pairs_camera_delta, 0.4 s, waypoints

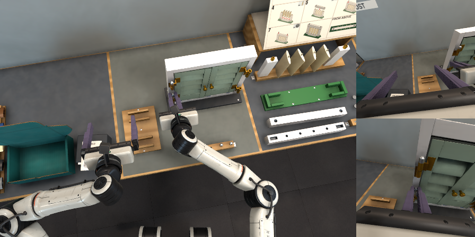R -19 -86 1002, -15 -62 77, 98 -17 5, 11. L -216 18 842, -15 -62 77, 98 -18 5, 128. Camera 1081, 0 -30 -95

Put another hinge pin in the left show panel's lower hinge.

R: position x=+0 y=+8 z=+24 grip=-11 | L: position x=+0 y=+0 z=+0
